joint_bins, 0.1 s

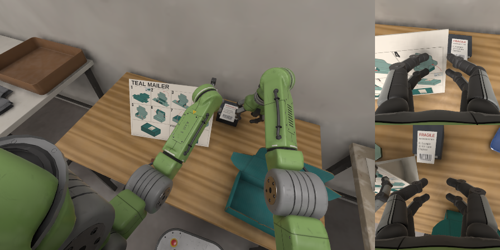R joints -11 11 75 22 40 -111 136, 641 -65 1007, 26 13 -96, 6 -99 -12, 36, tips 19 -26 147, 18 26 147, -18 26 147, -18 -26 147. L joints -15 -10 69 53 12 -85 130, 666 100 1003, 66 4 -75, 3 -100 -3, 34, tips 19 26 146, 18 -25 146, -18 -26 146, -18 26 147. Torso joints 749. Base. Camera 104 23 1587, 57 19 -80, 31 -95 0

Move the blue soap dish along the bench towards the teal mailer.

128 128 128 128 128 128 128 72 128 128 128 128 128 128 128 128 128 128 128 128 128 128 128 128 128 128 128 71 128 128 128 128 128 128 128 128 128 128 128 128 128 131 130 129
